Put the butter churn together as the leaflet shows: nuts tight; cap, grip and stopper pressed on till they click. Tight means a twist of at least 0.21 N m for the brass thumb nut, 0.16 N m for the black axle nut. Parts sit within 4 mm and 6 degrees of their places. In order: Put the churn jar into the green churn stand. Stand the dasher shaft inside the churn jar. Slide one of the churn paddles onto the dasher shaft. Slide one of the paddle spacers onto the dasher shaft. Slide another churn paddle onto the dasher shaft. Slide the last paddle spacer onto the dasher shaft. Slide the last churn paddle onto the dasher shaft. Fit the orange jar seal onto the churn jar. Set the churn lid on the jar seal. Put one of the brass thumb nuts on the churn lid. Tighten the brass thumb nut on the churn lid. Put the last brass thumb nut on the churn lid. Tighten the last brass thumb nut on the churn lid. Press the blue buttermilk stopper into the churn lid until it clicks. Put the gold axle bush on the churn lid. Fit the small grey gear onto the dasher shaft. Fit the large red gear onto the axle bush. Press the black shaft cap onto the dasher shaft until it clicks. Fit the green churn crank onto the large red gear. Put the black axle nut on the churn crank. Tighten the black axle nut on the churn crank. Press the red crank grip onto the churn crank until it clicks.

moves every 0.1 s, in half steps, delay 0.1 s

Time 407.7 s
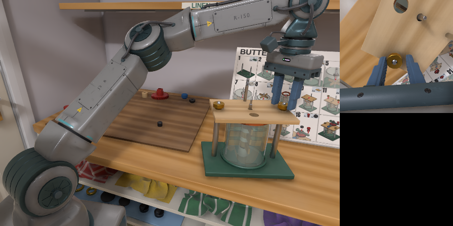C524 R568557381500600500432500574033e484520393

R501500498499390502500
R500502500500390500500
R500498500500390500500
R498498499500390500500e495484484
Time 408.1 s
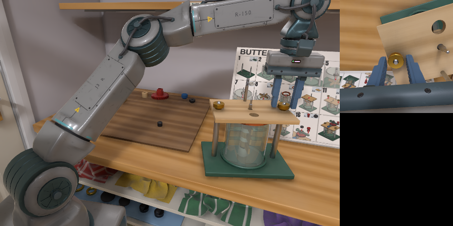C524 R568557381500600500400500504033e482517389

R500500500500390500500
R500502500499390502500
R500498500499390502500
R501500498500390500500
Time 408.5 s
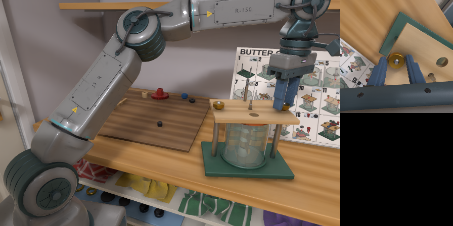C524 R568557381500600500426500433033e482514385

R500500500500392500500e495486484
R500500500500392500500
R502500501499390502500
R501500498499390502500
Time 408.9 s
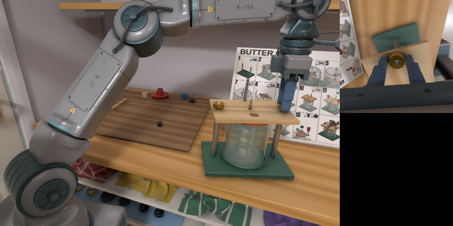C524 R568557381500600500495500400033e481511381

R498498499500390500500
R499500502500390500500e497490484
R500500500500390500500
R500500500499390502500
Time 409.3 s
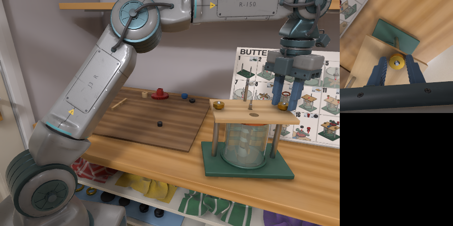C524 R568557381500600500567500426033e481508377

R500500500500392500500
R500500500500392500500
R500500500500390500500
R500500500499390502500
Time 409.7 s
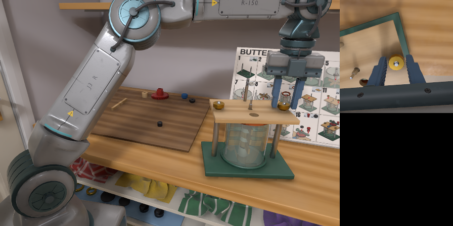C524 R568557381500600500600500494033e481507372

R500500500500390500500e500496487
R500498500500390500500
R500498500500404500482
R501500498500476500500
